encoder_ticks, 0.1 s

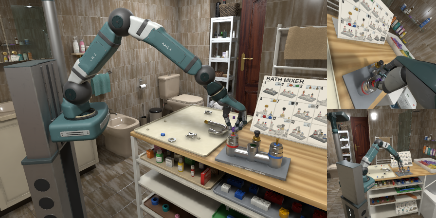R joints 15 34 94 14 0, 678 -153 1012, 0 0 -100, 96 -26 0, 4, tips 16 37 124, 24 55 126, 6 57 125. Torso joints 671. Base. Camera 358 -923 1359, 6 95 -31, 100 -8 -4
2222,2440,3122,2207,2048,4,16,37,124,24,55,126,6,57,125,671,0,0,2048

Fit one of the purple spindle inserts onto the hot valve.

2222,2453,3127,2189,2048,0,17,50,120,22,48,122,6,50,123,671,0,0,2048
